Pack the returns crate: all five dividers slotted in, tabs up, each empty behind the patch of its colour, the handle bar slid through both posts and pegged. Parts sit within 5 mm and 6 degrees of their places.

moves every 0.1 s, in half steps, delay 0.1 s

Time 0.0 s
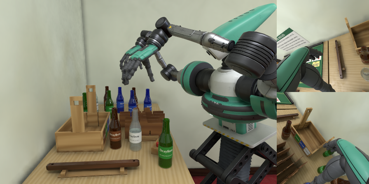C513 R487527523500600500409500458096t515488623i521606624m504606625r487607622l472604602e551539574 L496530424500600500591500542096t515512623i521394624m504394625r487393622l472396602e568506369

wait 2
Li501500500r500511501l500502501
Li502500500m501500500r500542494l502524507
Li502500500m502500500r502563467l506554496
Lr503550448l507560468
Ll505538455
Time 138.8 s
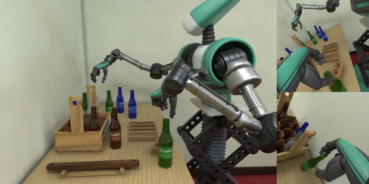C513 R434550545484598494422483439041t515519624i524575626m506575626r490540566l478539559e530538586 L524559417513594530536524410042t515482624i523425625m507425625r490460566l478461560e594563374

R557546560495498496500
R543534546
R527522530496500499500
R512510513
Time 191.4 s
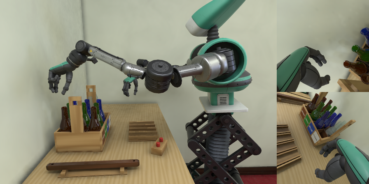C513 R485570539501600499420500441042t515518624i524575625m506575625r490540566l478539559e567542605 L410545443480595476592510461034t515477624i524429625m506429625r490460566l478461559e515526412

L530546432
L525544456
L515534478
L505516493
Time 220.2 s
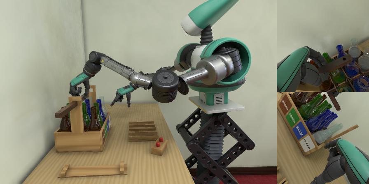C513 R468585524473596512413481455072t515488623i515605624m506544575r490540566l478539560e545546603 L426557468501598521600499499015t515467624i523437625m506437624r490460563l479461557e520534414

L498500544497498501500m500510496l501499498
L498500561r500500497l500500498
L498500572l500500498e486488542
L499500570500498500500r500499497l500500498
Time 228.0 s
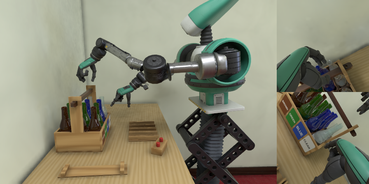C513 R468585524473596512413481455072t515488623i515605624m506544575r490540566l478539560e545546603 L425541502499598520600501502034t515477624i523429625m506429625r490460565l479460558e513521441

Lt500504501i500496501m500503499
Lt500513502i498485502m499516489
Lt500525501i496475501m499526470l500501501
Lt500528499i495472498m500522459
Lt500522497i494481496m501510465
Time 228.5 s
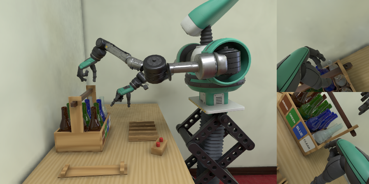C513 R468585524473596512413481455072t515488623i515605624m506544575r490540566l478539560e545546603 L425541502499598520600501502051t515496626i521408627m505452603r490460566l479461559e513521441

Lm501503484
Lm500501494
Lm500500496
hold
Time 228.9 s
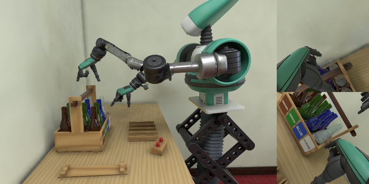C513 R468585524473596512413481455072t515488623i515605624m506544575r490540566l478539560e545546603 L425541502499598520600501502071t515512623i516394624m506457577r490460566l478461559e513521441

hold
hold
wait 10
L511504493500506500500t500496501i499510502
L527512485500514500500t500491502i499516502e502520456
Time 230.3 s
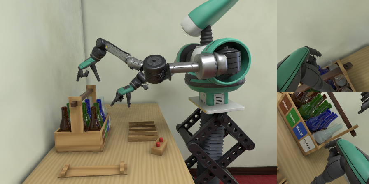C513 R468585524473596512413481455072t515488623i515605624m506544575r490540566l478539560e545546603 L426541502499598520600501501071t515512623i516395624m506457574r490460566l478461559e513522440

L549522473500524500500t500488501i499516501
L565528465501532498500t500487500i500511500
L575532460501536498500t500490500i500511500
L578534459498538499500t500490500i500512500
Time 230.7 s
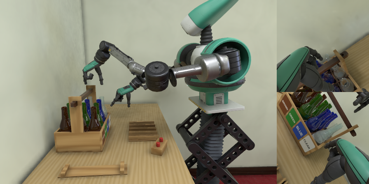C513 R468585524473596512413481455072t515488623i515605624m506544575r490540566l478539560e546546603 L435545497502598520599501486050t515499625i515413625m506457574r490460566l478461559e515529428

L579536459498540499500t500488500i500511500
L579536459501540498500t500490500i500511500
L578536457501538498500t500490500i500506500
L578536459499538497500t500491500i500504500
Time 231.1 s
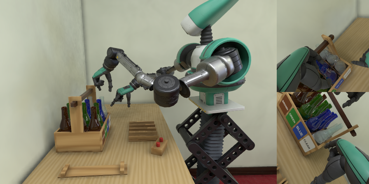C513 R468585524473596511413481455072t515488623i515605624m506544575r490540566l478539560e546546603 L454554488508598518590501455028t515485625i515428626m506457574r490460566l478461559e525542408

L578536459498540499500t500499499i500505499
L577538461500540500500t501492498i502512497m500500498r500500499l501500499e549518439
L577540461501540498500t500497500i500501500m500499500r500500501l501500500
L577540461499538497500t500493499i500504499r500500499
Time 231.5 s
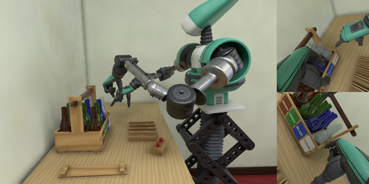C513 R468585524473596511413481455072t515488623i515605624m506544575r490540566l478539560e545546603 L471562479512598514573501432015t515477624i516437624m506457573r490460565l479461559e536546395

L577542461498538499500t500501501i499494501r500500501
L576544462500540500500t500501501m500500501
L576546462500540500500
L577548461500538500500
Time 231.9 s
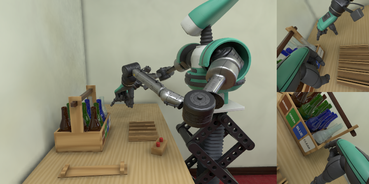C513 R468585524473596511413481455072t515488623i515605624m506544575r490540566l478539560e545546603 L487571471515598510551501414017t515476625i515431625m506456574r490460566l479461559e548548385

L577550461499538497500
L577550461499540497500
L579554461500540500500
L578556463500538500500
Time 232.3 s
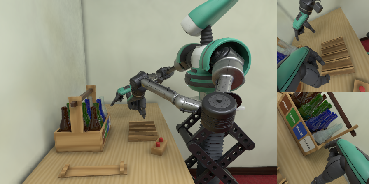C513 R468585524473596511413481455072t515488623i515605624m506544575r490540566l478539560e545546603 L502581464517598505528500404018t515476625i515431625m506456574r490460566l479461559e556548379

L578554463500536500500
L573550466500534500500
L555540474498528499500
L534526485498518499500
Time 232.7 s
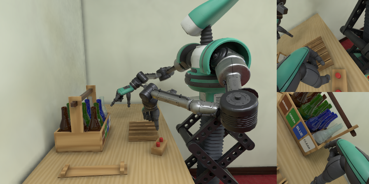C513 R468585524473596512413481455072t515488623i515605624m506544575r490540566l478539560e545546603 L521593455517599500499500400018t515476625i515431625m506456574r490460566l479461559e569544373

L515512493501508498500
L505504498
hold
hold
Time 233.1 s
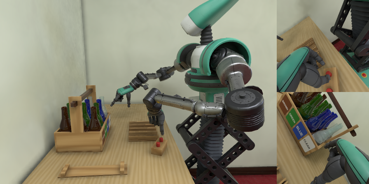C513 R468585524473596512413481455072t515488623i515605624m506544575r490540566l478539560e545546603 L524596453518598499493500400018t515476625i515431625m506456574r490460566l479461559e570544372

hold
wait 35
L496508499499502502500
L494518498
L494532498
